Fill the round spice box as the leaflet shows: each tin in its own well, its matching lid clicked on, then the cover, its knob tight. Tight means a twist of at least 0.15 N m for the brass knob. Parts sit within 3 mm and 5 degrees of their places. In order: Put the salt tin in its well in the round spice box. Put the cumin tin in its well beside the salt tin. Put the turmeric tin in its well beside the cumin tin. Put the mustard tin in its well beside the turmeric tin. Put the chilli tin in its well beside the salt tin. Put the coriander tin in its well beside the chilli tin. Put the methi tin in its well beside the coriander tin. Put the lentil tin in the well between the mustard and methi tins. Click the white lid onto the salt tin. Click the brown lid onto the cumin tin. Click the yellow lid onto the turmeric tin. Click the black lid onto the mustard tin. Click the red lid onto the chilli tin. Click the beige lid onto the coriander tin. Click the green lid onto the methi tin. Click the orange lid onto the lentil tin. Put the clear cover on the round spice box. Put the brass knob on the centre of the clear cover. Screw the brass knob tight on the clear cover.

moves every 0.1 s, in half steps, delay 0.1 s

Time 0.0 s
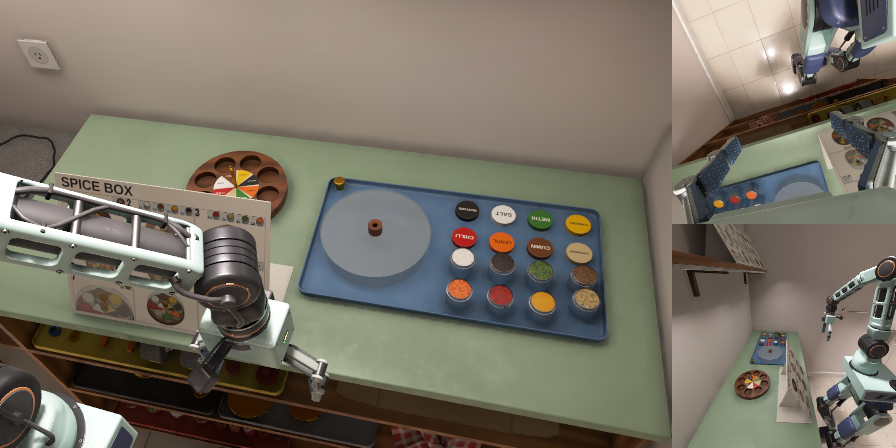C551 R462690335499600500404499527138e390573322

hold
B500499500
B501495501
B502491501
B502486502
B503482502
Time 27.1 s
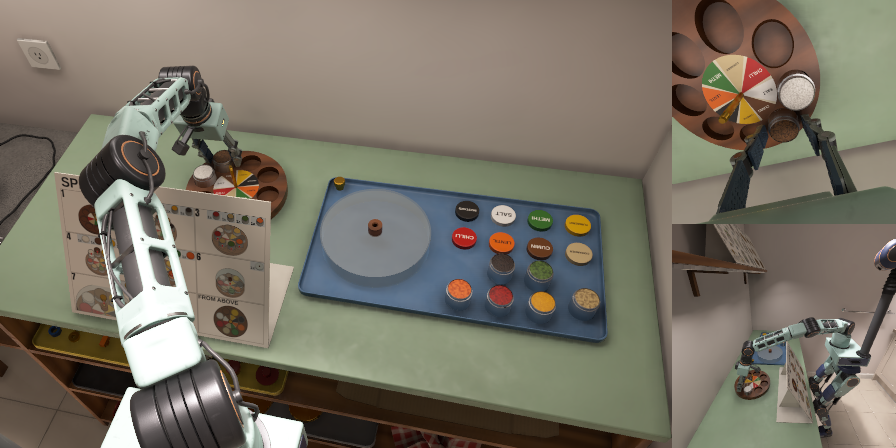C551 R417741495505597524402500519060e413647394

R509444495500498500500
R525426487499494498500e496444483
R548428474500492500500
R570448459500490500500
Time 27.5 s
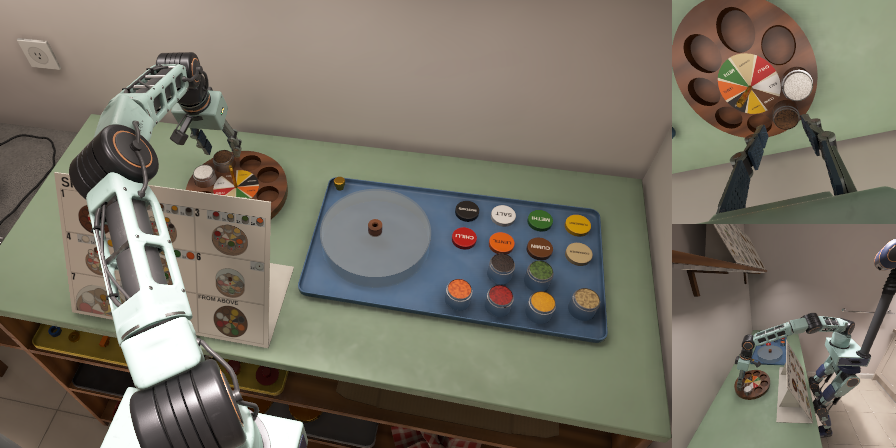C551 R419731493504597524401500517060e413639392

R586466448500488500500
R591478444502486499500
R594482441502486499500
R594486441499486498500e542444479
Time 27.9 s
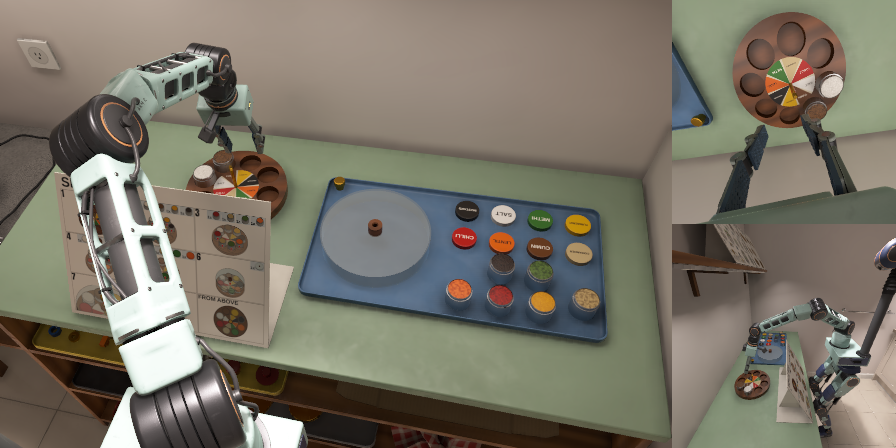C551 R434722485502597526400500509060e417620386

R592488445499488498500e544454482
R591492444499488498500e550456482
R593492443500486500500e557458482
R594494441500486500500
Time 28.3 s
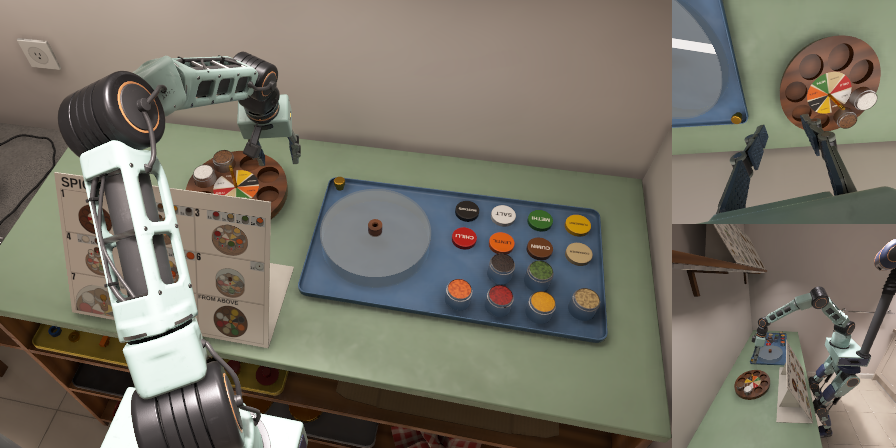C551 R454720472500596527400500499060e428608381

R593494443500488500500
R593496443500488500500
R595498443500486500500
R595498443500486500500e561484486
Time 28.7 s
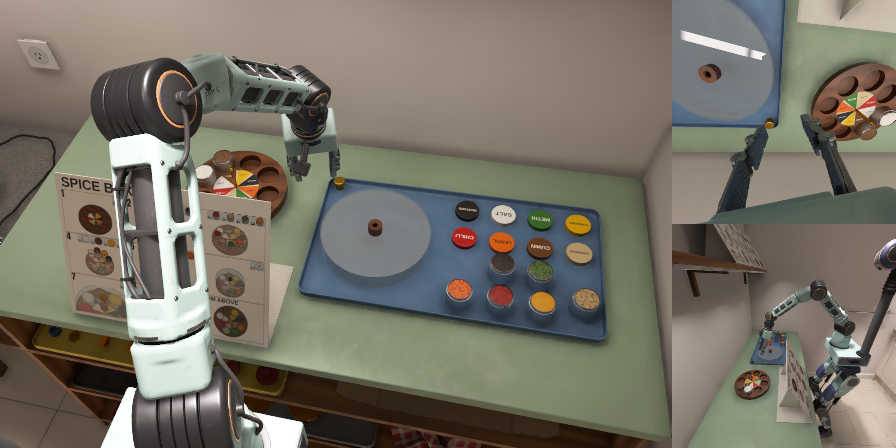C551 R477718458497596528401500487060e442600377

R591498444500488500500
R591500444500488500500
R594502441500486500500
R591502441500486500500
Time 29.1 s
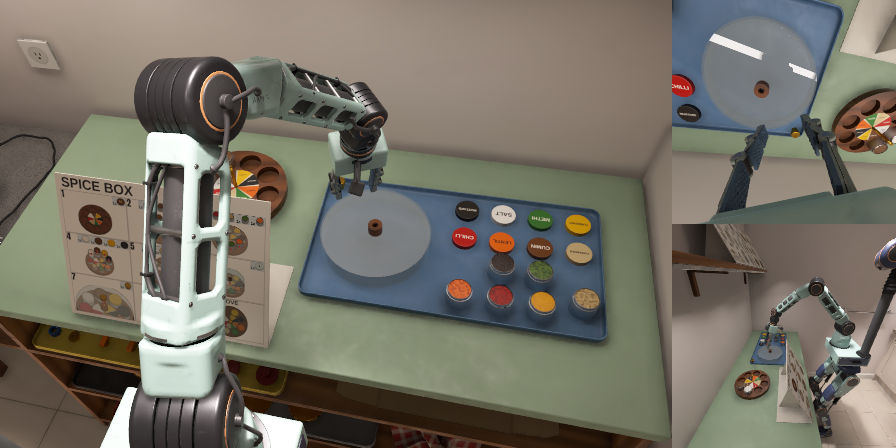C551 R497718446494596529403500477060e456597373

R593502443500488500500
R593504443500488500500e556510490
R591506444500486500500e556516493
R593506443500486500500e561518489
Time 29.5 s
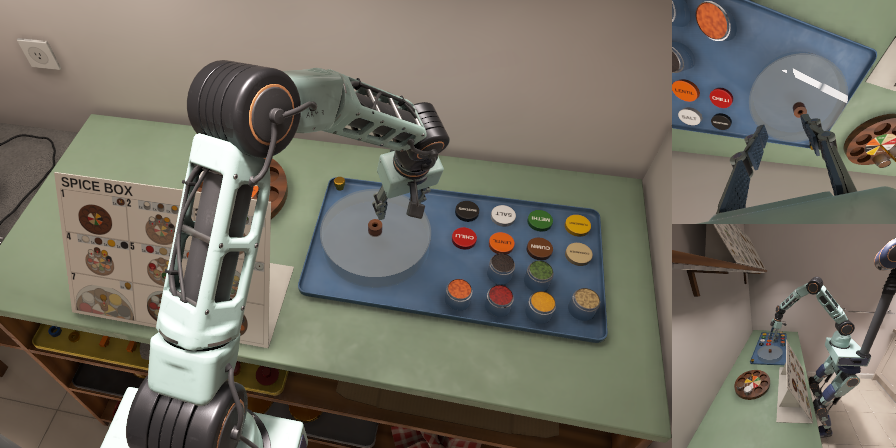C551 R517718433490595529406500467060e470598370

R593506443501488502500e564520487
R593508443501488502500e565524488
R593510443500486500500
R593512443502486499500
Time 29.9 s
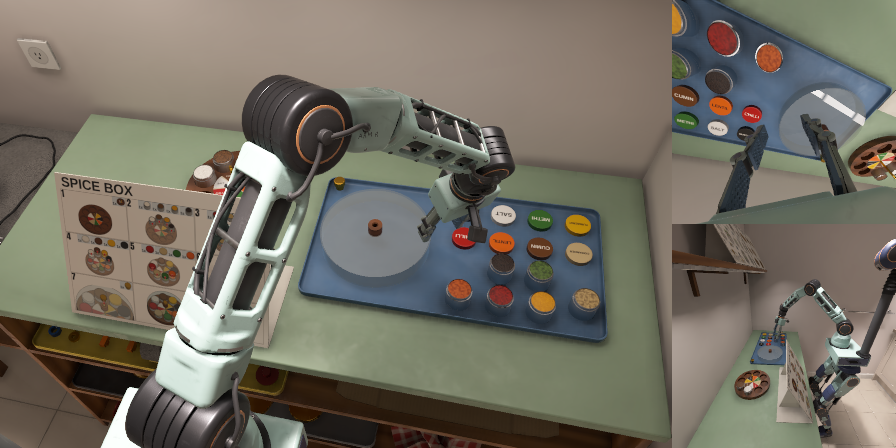C551 R538719421486595528409500458060e484602367

R593512443503488500500
R588514444501488502500
R591516444500486500500
R589520445502486499500e564556481
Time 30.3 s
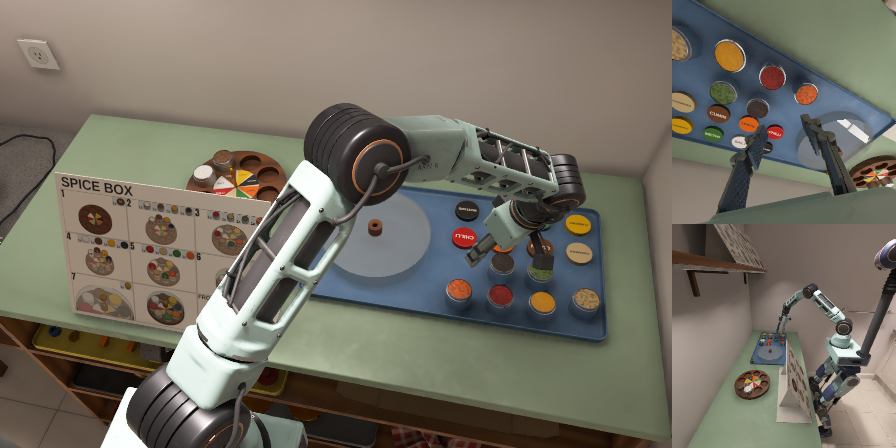C551 R558722408483594528414500448060e499611363

R587526445502488499500
R584534447500488500500
R568540457500490500500
R542542476503494500500
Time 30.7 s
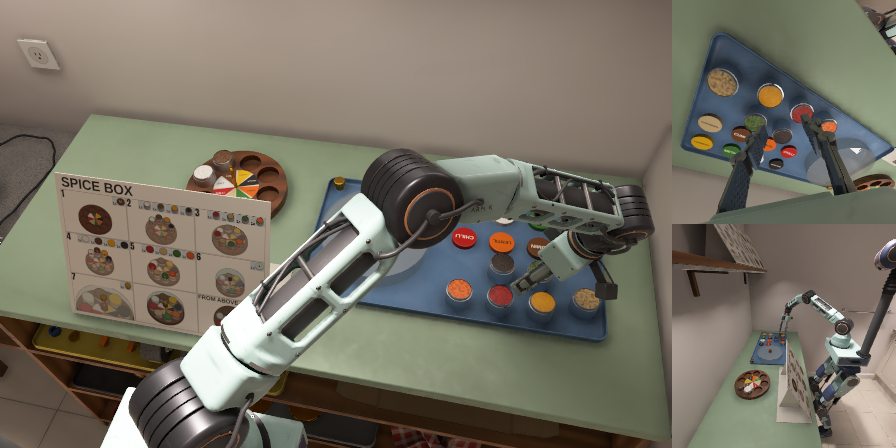C551 R575726398480594527420500441060e514625357

R518530490502496499500
hold
R500502500
hold
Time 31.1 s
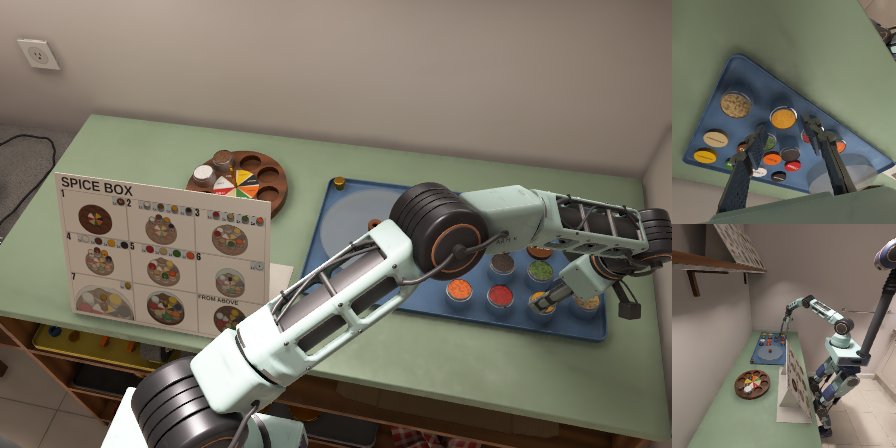C551 R583734392478594526423500436060e520633355

hold
R498518504
R497536505
R495544504
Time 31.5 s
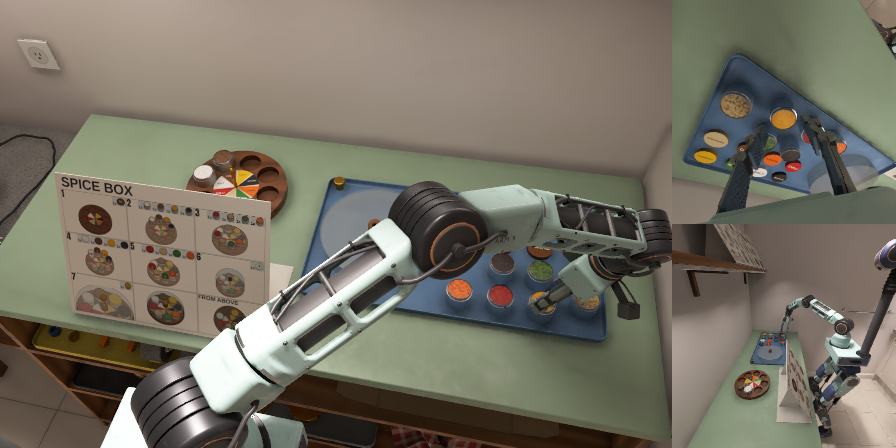C551 R583735393479594526423500437060e520634355

R498534501
R500520500
hold
R500500500
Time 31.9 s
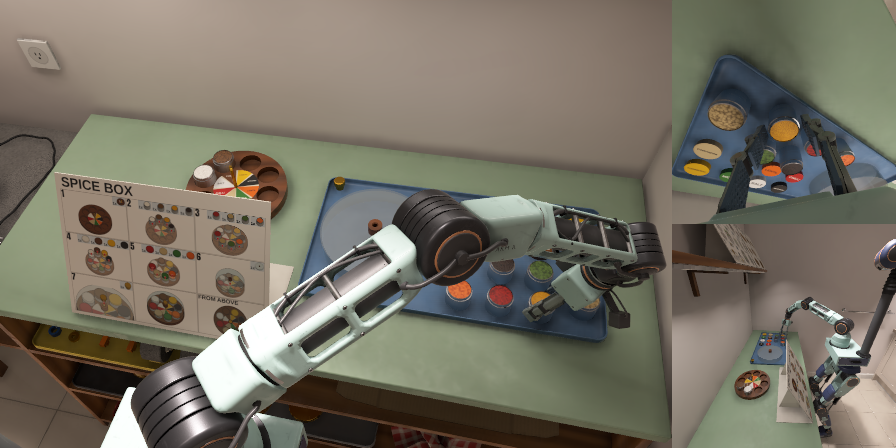C551 R582743393479594526423500437060e521638355

R499500498500500500460
R500500500500500500460
R500500500500500500460
R500500500500500500460
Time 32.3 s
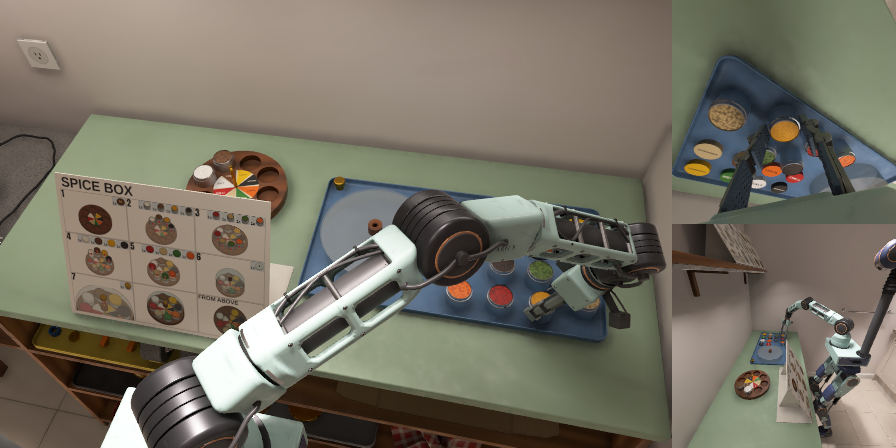C551 R583743393479594526423500437049e521638355

R500500500500500500490
R500500500500500500490
R500500500500500500490
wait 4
R500480500
R498458501
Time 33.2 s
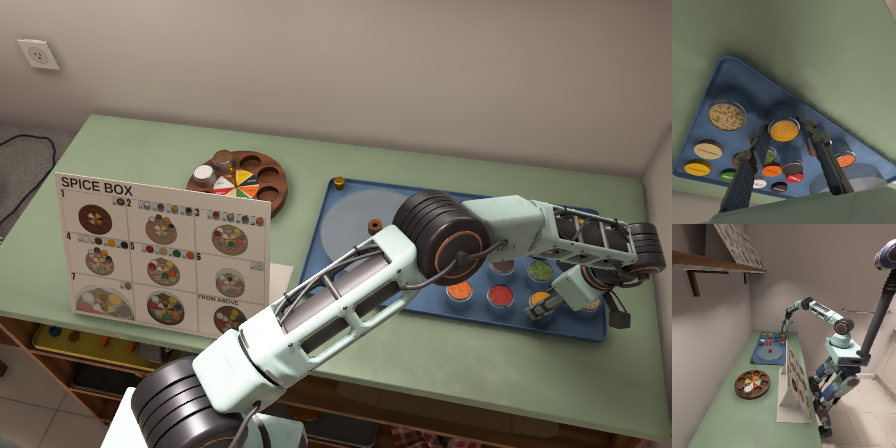C551 R582743393479594526423500437048e521638355

R489430509
R477418516500498500500e469444510
R451428532500496500500e455438521
R428448548500496503500e447440527
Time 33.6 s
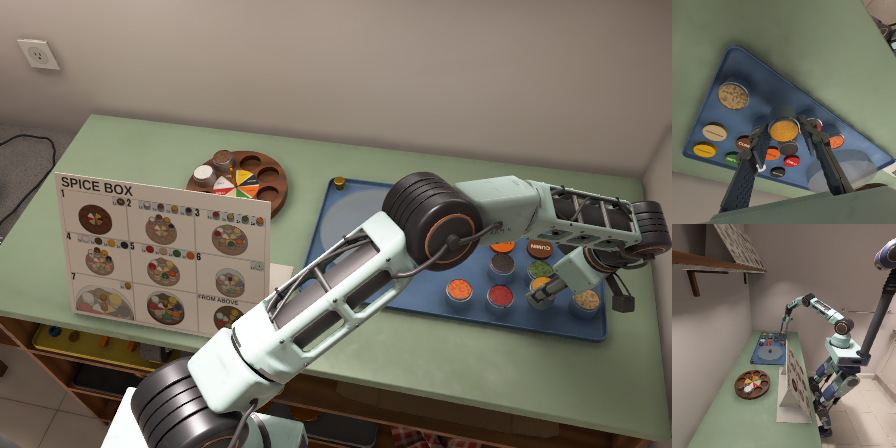C551 R580729395479594526423501437048e517628356

R417466557498496501500e444448530
R414476560498494501500e443454528
R414482560e446462526
R414484562501496502500e446464523
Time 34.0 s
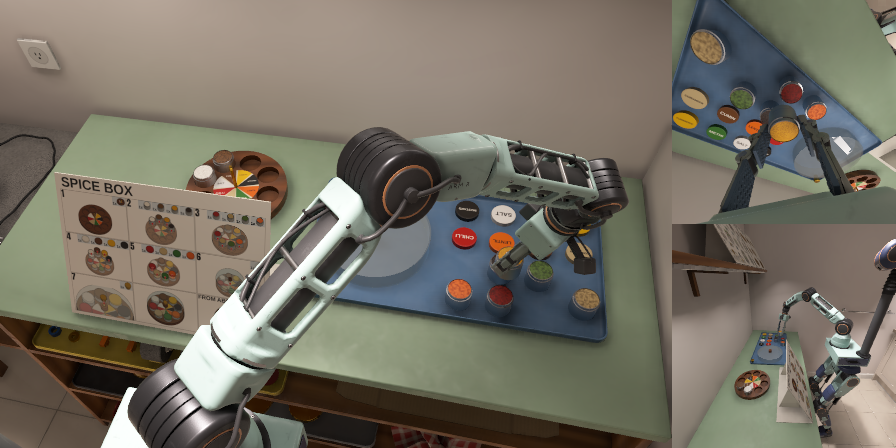C551 R563721406478594525425500434048e504616362

R413488561501494502500
R413490561500494500500
R411492562500496500500
R413494561500496500500
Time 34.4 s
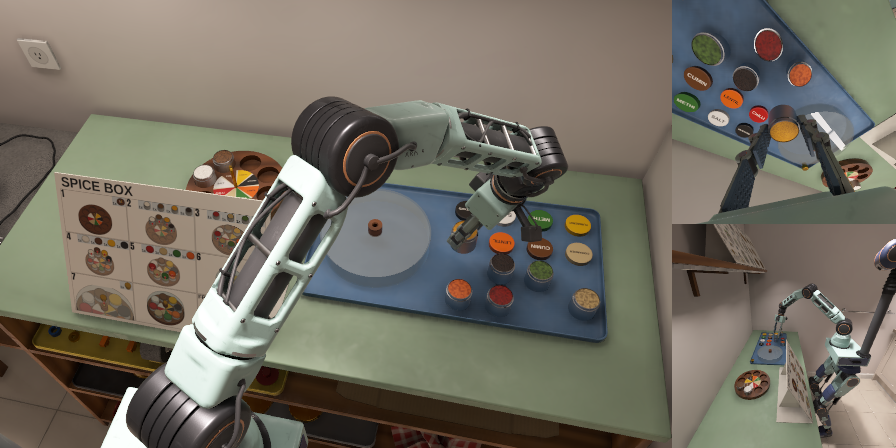C551 R544718420477594525427500431048e493608367

R413496561501494502500
R414496560
R413498561501496502500e452494524
R411498562500496500500
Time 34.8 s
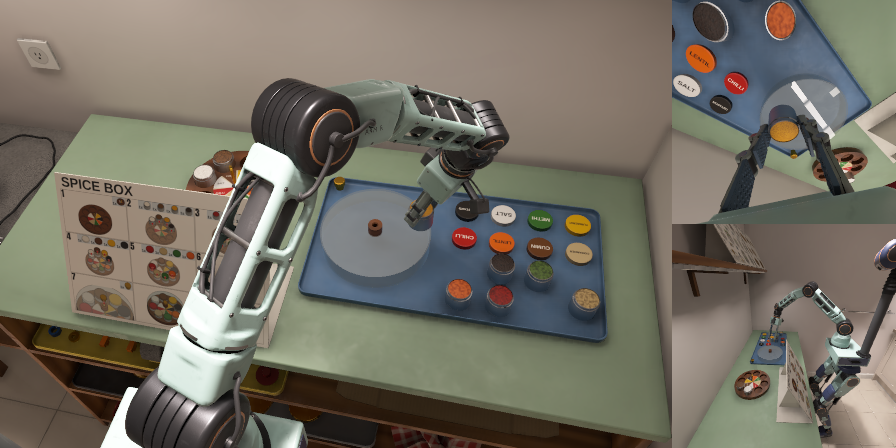C551 R525717433476594524429500429048e483605370

R413500561500496500500
R413500564500496500500
R416500561500494500500
R411502562
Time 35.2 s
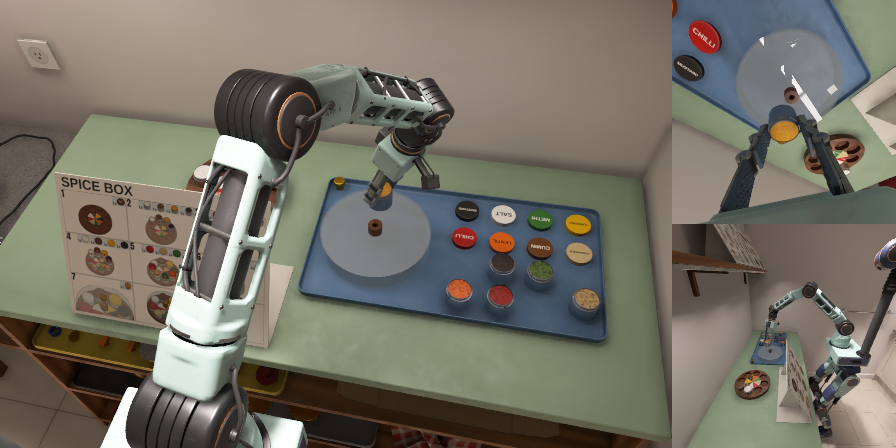C551 R508717445476594523431500427048e472605375

R410504561501496502500
R413504561503496500500e456516525
R414504560503496500500
R413504561500496500500
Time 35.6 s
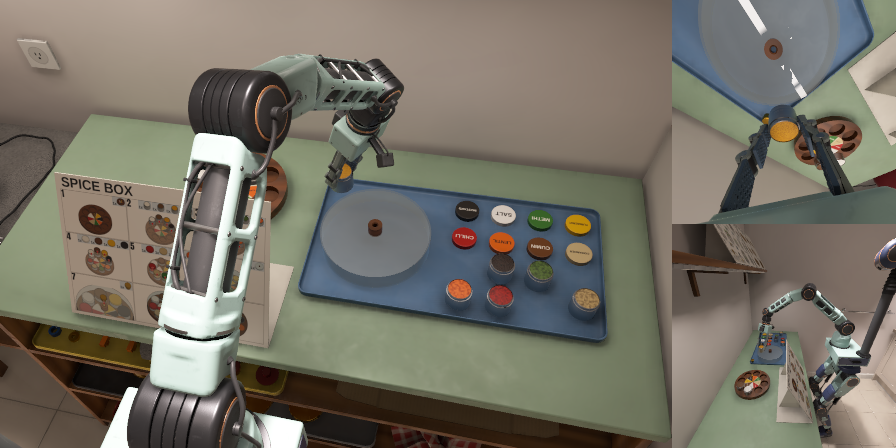C551 R486718460474594522434500424048e463607381

R413506561500496500500
R411508562501496502500
R412510559503496500500
R414510560503496500500
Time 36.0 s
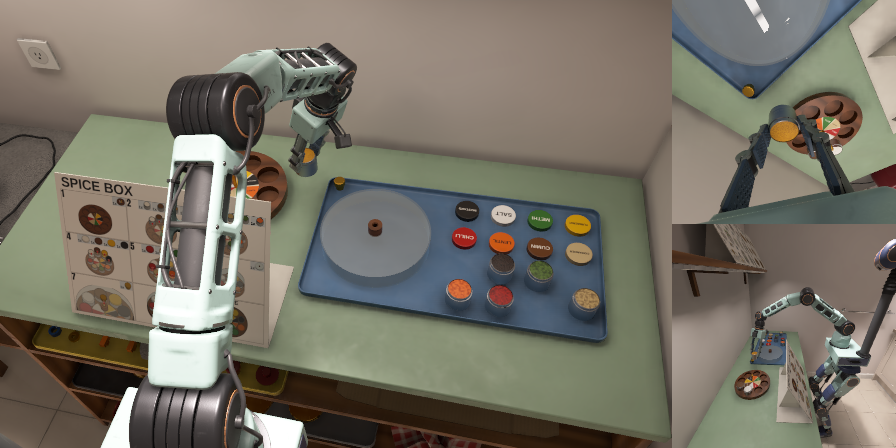C551 R466719474474594521437500422048e455613386

R411512562503496500500
R411514562500496500500
R414518560500496500500e461566532
R421522554503496500500e467568529
